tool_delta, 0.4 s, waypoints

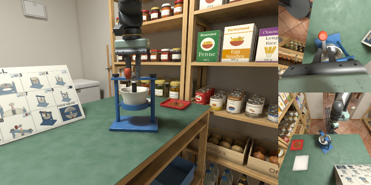R -20 58 535, 2 100 8, -96 0 29, 21. Base. Camera 292, 0 22 97, 100 2 0

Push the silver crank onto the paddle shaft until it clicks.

R434521449499507482479 B499500500
